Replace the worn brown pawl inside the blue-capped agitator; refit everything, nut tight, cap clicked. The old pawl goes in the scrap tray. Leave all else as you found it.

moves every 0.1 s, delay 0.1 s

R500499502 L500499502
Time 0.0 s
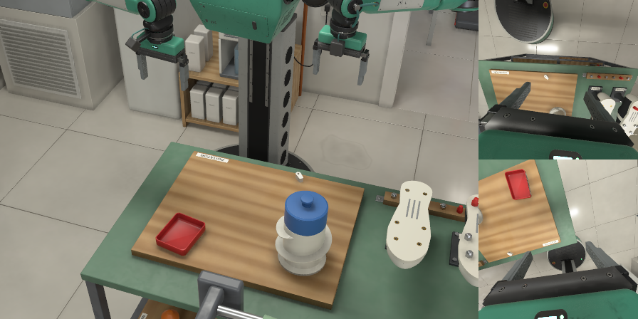C541 R448715578500600500411500545110e385671645 L562716585501600500589499455110e646673622

B500501504
B502505514
R500499501 B503510527
B504515540
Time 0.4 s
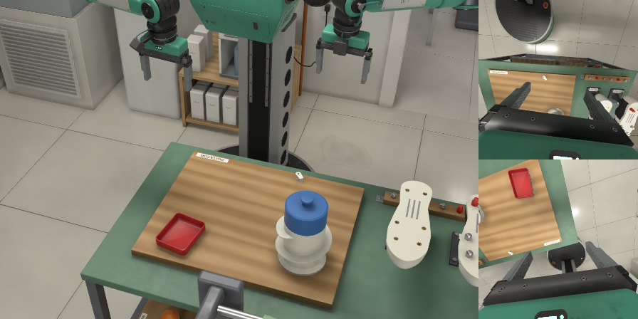C541 R455715575500600500409500542110e389671638 L567716586501600500591499459110e651673626

B505520552
B506523561
B507525568
B507527572
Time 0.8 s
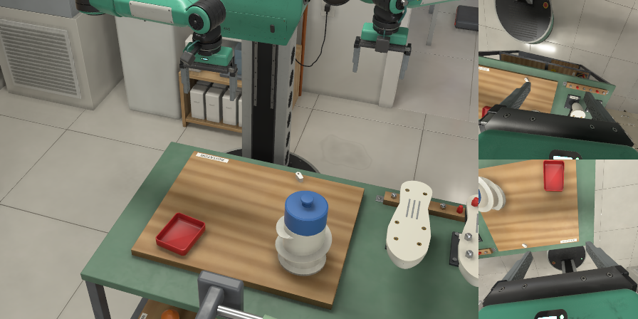C541 R483715562500600500404499528110e404671619 L593716590501600500596500473110e665673640

B507528575
B506527574
B506526571
B506524565
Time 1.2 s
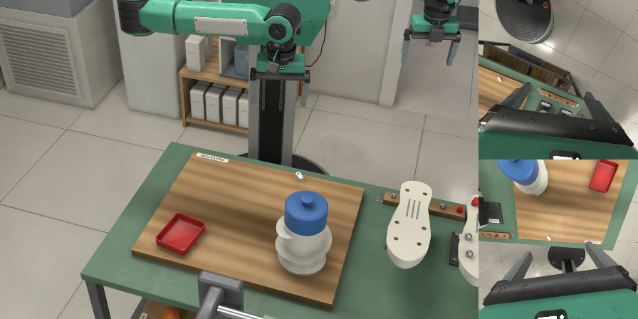C541 R531715552499600500400499503110e445671585 L631716606500600500600500497110e691673677

B506521556
B505517546
B503512534
B502507520
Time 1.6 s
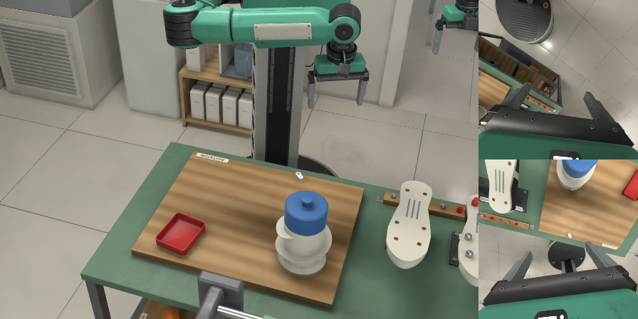C541 R558715552499600500401499490110e465671574 L649716619500600500599500511110e698673694

hold
hold
hold
hold
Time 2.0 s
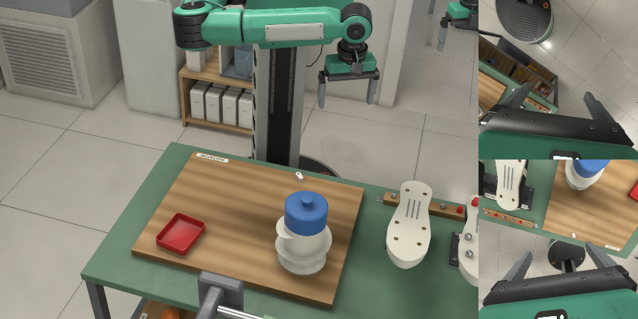C541 R561715552500600500401500488110e471671571 L651716621501600500599499513110e700673699

hold
hold
hold
hold
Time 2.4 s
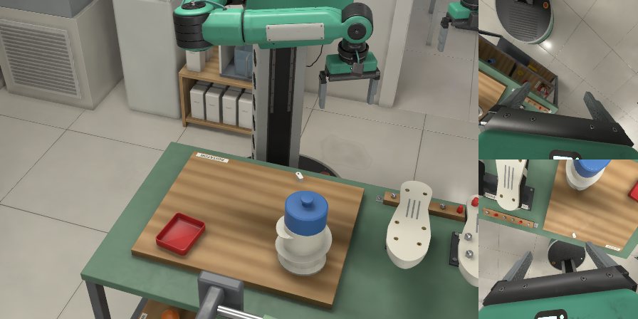C541 R562715552499600500401499487110e472671571 L652716621500600500599500513110e700673699

R493503491500506500460 L499503493498498503500e500498500
R488509479500514500460 L501507482495495508500e500499501
R481515465500521500460 L503513468492491513500e503514497
R476518455500525499476 L504516457489487517500e505530492
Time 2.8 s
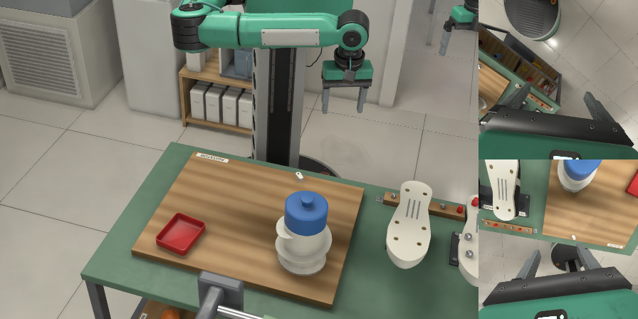C541 R558718546499600500400499501070e470672571 L652718615492600495598508518110e700672700

R473521450500528499500 L505519450487485520500e505533492
R473522449500528500500 L505519446485484522500
R472521449499528500500 L505519445485484522500
R472521450499528500500 L506519445485484522500
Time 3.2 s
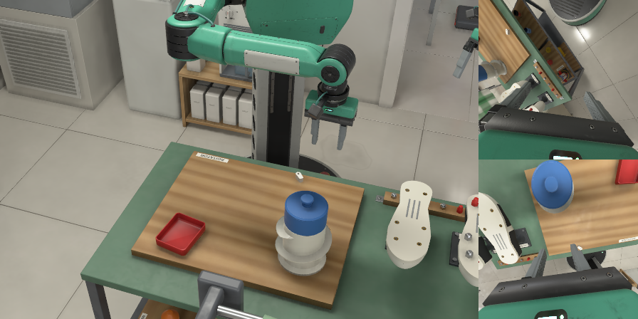C541 R545729521500600501411500546050e467678571 L654728590463588470581547535110e702686696

R473520450499528500500 L507519444485483522500
R475519454499527500500 L507517444485484522500
R481514465499522500500 L504512444485486523500e492566477
R487508477499516500500 L500504446484490523500
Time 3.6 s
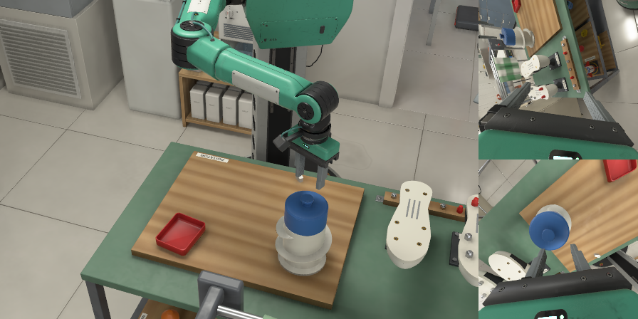C541 R535737502500600501436499576050e471683570 L657735565446563444551577537110e700708688

R493504489499509500500 L488483459485502519500
L475460474485514514500
L468447487486521509500
L468448495489523504500
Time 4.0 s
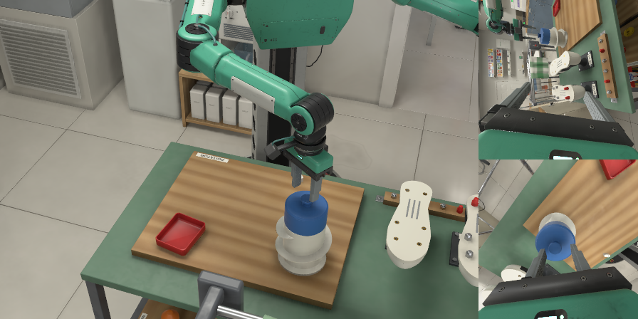C541 R533738499500600500442500581050e472684570 L650725553429538442535592517110e695725677

R499499501 L472459498495520495500
L476472498501516486500
L482483499506511479500
L486491500509507475500
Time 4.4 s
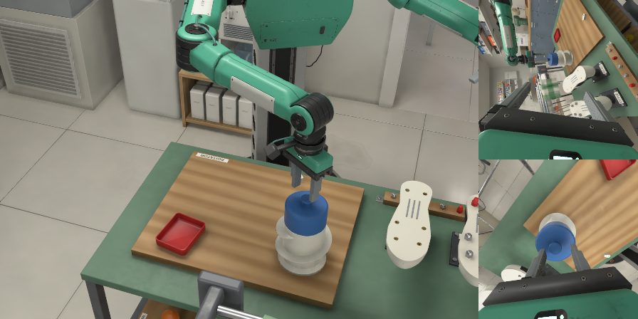C541 R533738499500600500442500581050e472684570 L639709551422550463553585503110e691723654

L489496501511505473500
L491498501512504473500
L493499501511504472500
L493500501511503472500e487473464
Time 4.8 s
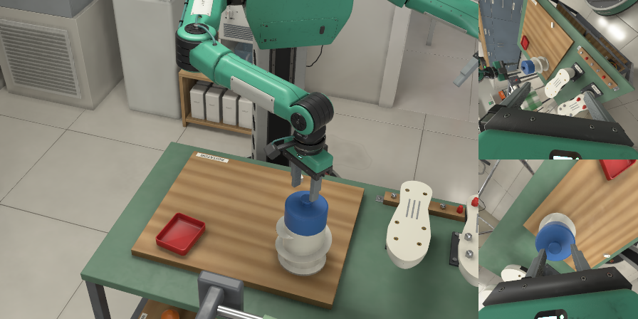C541 R533738499500600500442500581050e472684570 L636709551447582478582556510110e687712639

L494500501511502472500e489463468
L495499501511502472500e490457473
L496499502511502472500e487454473
L495499502511500475500e483466473
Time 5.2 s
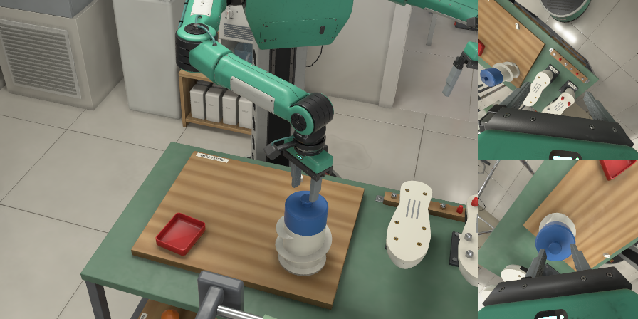C541 R533738499500600500442500581050e472684570 L634709551481598492597520513110e684699630

L489502499508494489500e484487478
R499499501 L480507495505488503500
L475511493504482512500
L470511492503479515500
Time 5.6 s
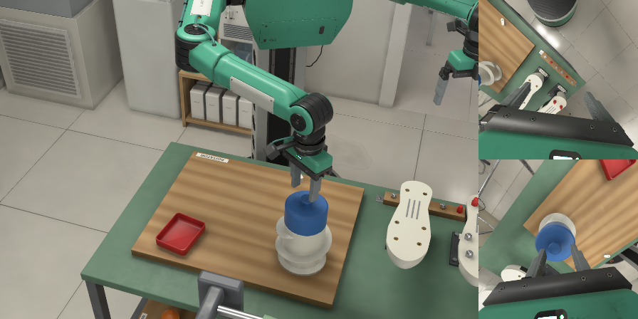C541 R533738499500600500442500581050e472684570 L628711549492600502596507526110e679691622

L468510491503478516500
L467510490504477516500
L467510490504477516500
L468510490504478515500
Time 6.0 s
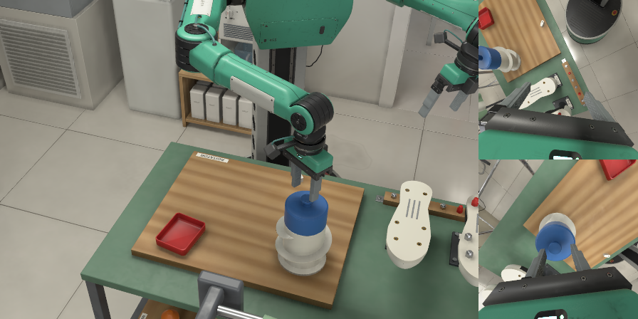C541 R533738499500600500442500581050e472683570 L615716545468595501578526557110e676698619

L469510489504478515500
L469510489504477515500e497517501
L469510489504477515500
L470510488503478516500
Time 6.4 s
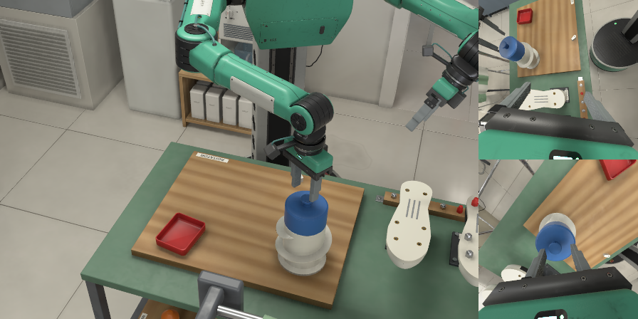C541 R533738499500600500442500581050e472683570 L601721540448585493547535581110e674706619

L470510488503478516500
L469511487503478516500
L468512487503479517500
L468513486502480517500
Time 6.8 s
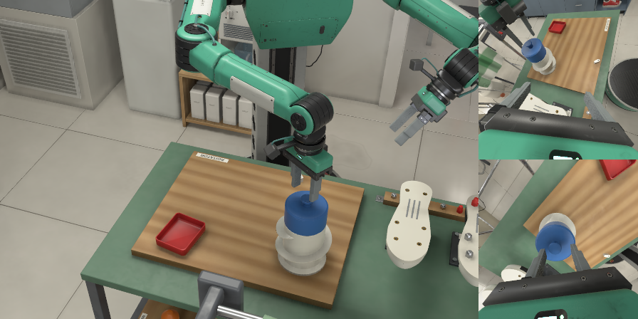C541 R533738499500600500442500581050e472683570 L588726535433571478509537592110e673715621

L467513486502480518500
L466515485501480519500
L465517484500481519500e486529502
L464518484499482520500
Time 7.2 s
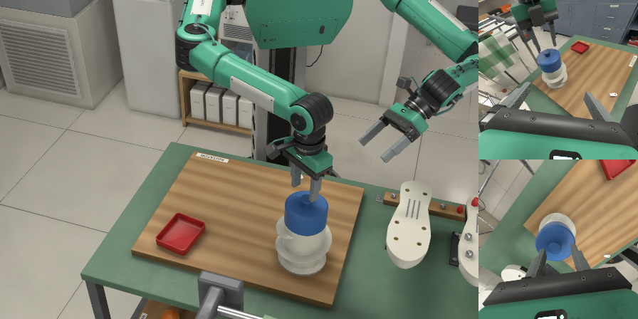C541 R533738499500600500442500581050e472683570 L572733527425550456468530590110e668730622

L463520483498483521500
L462522483497484522500
L461523483496484522500
L461525483496485522500e439563512
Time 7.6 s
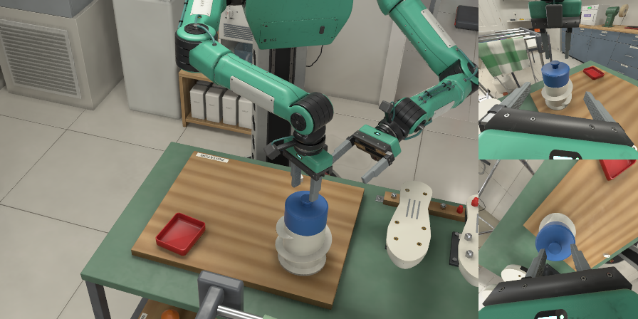C541 R533738499500600500442500581050e472683570 L558741520425527440442518580110e659742624

L466530485496486520500e425568521
L473535487497488517500e425557525
L485530491498491512500e448533518
L493522495498494507500e476513508
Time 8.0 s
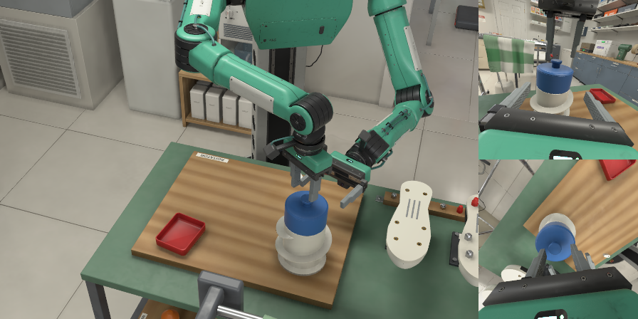C541 R533738499500600500442500581050e472683570 L545755513434502425425501566110e627771634

L498511498
hold
L500500501
hold
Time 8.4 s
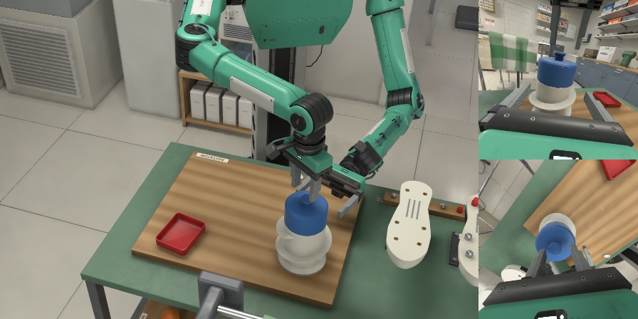C541 R533738499500600500442500581050e472683570 L545758513436500423423500564110e626772635

hold
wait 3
R500498503 L499497502
hold
hold
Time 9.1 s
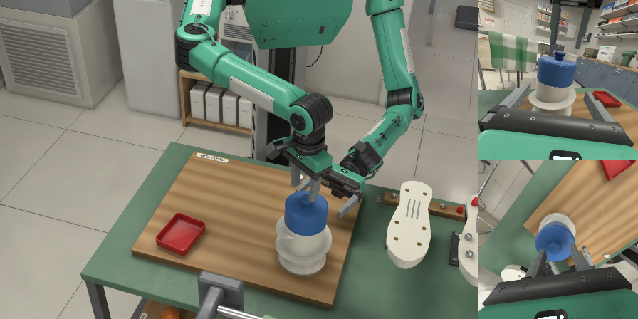C541 R533738499500600500442500581050e472683570 L544758513436500423423500564110e625772635

L500498502
hold
R500500501 L499499500
R503506499 L496498494
R505513497 L493496487
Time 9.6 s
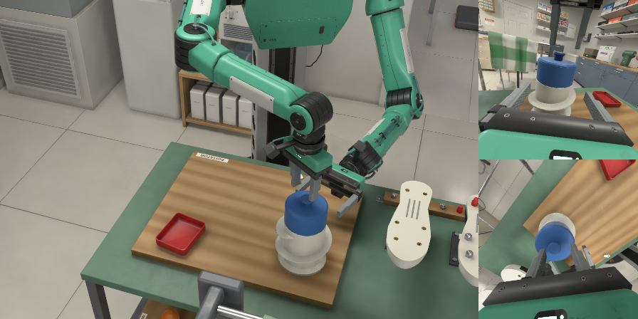C541 R533739499500600500442500581050e472684570 L544758512436500423423500564110e625771634

R504517498 L489497480
R501517500 L486499476
R499511501 L485502479
L486505484
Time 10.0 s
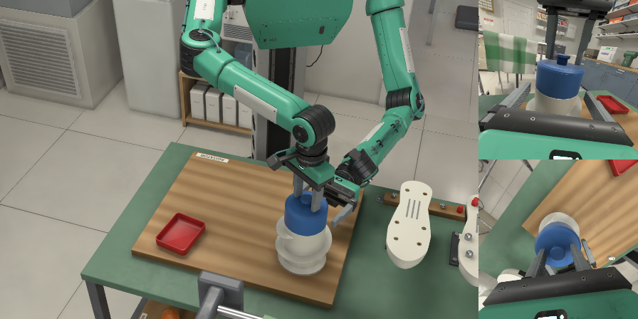C541 R534746498500600500442500581050e474688569 L538758502436500423423500564110e622764623

R500498502 L489506488
L492505491
L494503496
L498500500
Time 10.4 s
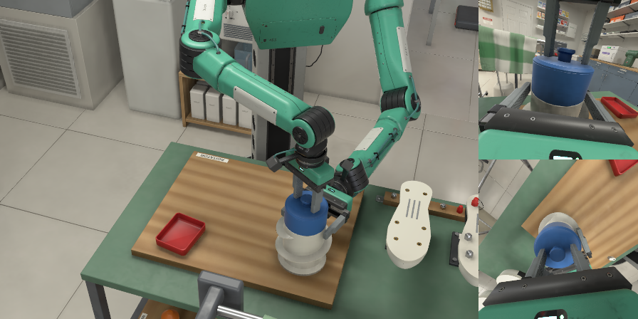C541 R534746498500600500442500581050e474687570 L534761497436500423423500564110e616763620

hold
hold
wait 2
L500497502
hold
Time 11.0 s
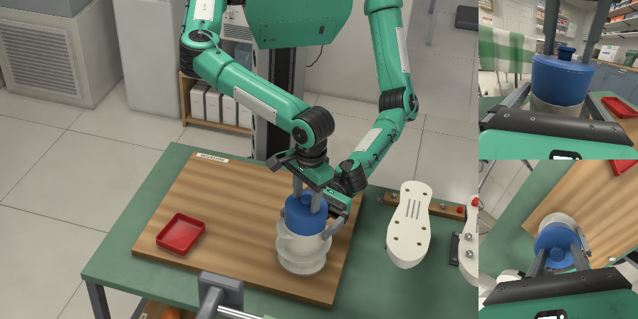C541 R534746498500600500442500581050e474687570 L534761497436500423423500564110e616763620

hold
hold
R500499501500501500460 L500497502500500500470
R500499501500501500460
R500499502500500500460
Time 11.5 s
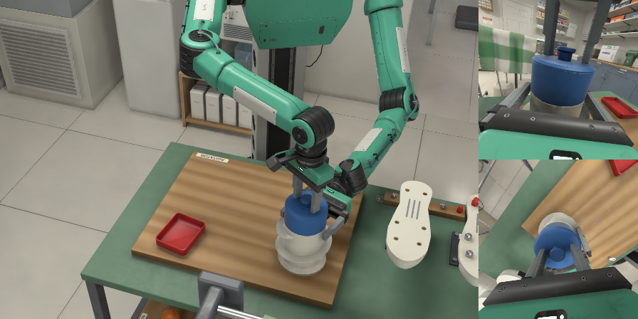C541 R534746498500600500442500582038e474687570 L534761497436500423423500564099e617762620

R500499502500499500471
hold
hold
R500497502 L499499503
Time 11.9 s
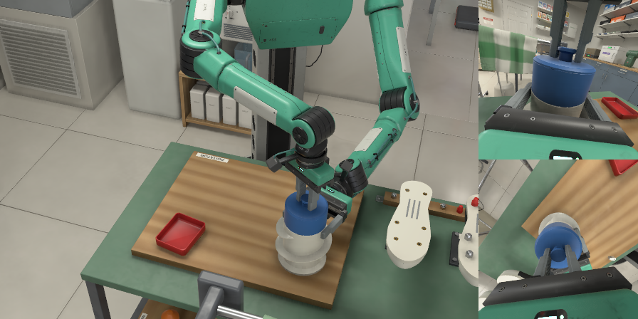C541 R534746498500600500442500582028e474688569 L534761497436500423423500564099e617762620

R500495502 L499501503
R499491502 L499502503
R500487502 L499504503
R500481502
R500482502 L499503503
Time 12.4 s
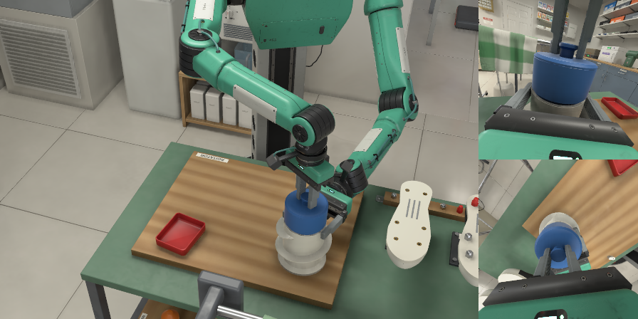C541 R534743498500600500442500581029e474685570 L534761497436499423423500564099e615763620

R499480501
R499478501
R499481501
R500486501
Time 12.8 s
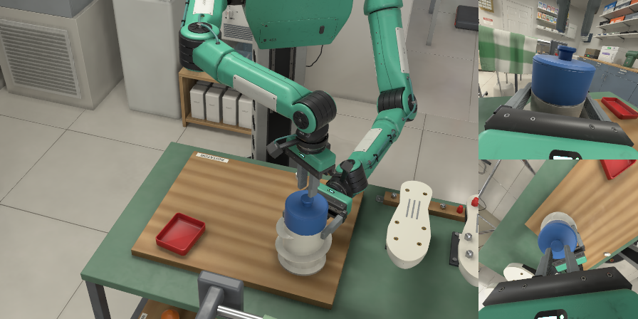C541 R534735498500600500442500581014e474682570 L534761497436499423423500564099e615763620

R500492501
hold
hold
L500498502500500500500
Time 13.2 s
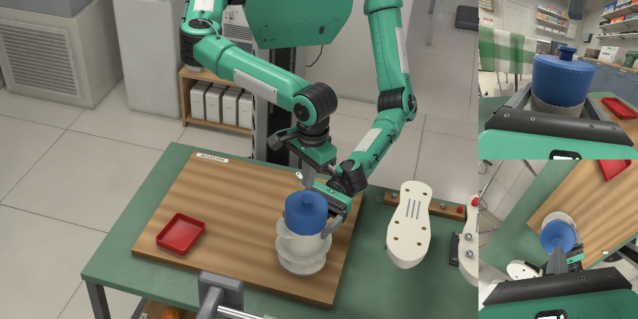C541 R534732498500600500442500581000e475680570 L534761497436499423423500564099e615763620

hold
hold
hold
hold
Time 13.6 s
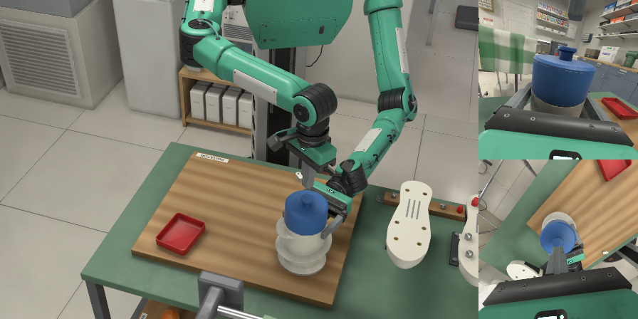C541 R534732498500600500442500581000e475680570 L534761497436499423423500564099e616763620

R500498502500500500540
R500499502500500500540
R500499502500500500538
hold
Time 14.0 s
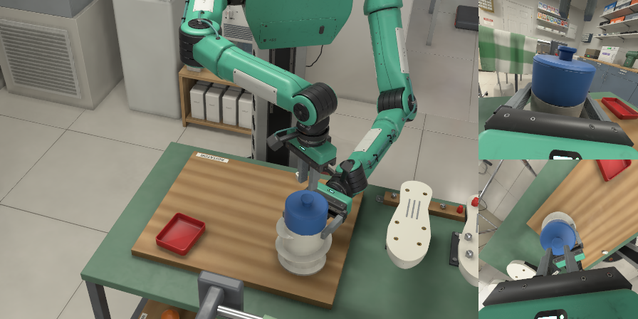C541 R534732498500600500442500581045e475680570 L534761497436499423423500564099e616763620

hold
hold
R500501501
R500509501
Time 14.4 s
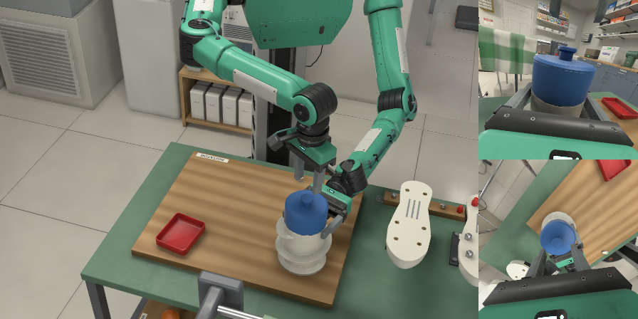C541 R534732498500600500442500581050e475680570 L534761497436499423423500564099e615763620

R501517501
R501523502
R501525502
R500521502
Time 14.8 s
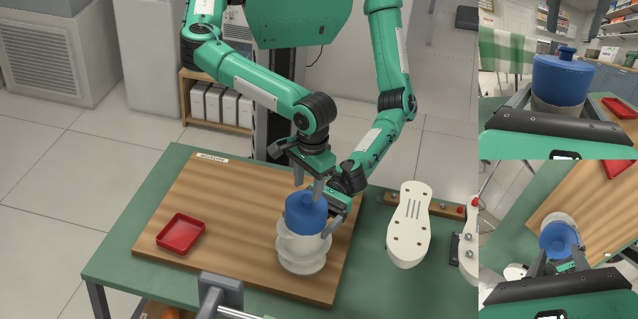C541 R535738498500600500442500581050e475684570 L534761497436499423423500564099e615763620

R500514501
R500507501
hold
R500499502499500500500
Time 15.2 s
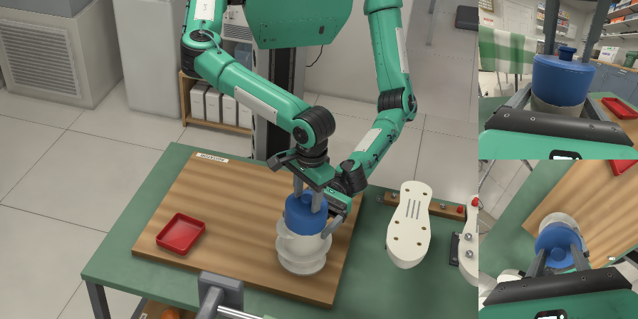C541 R535746498500600500442500581050e475688569 L534761497436499423423500564099e616763620

hold
hold
R500498501500500500460
R500498501500500500460
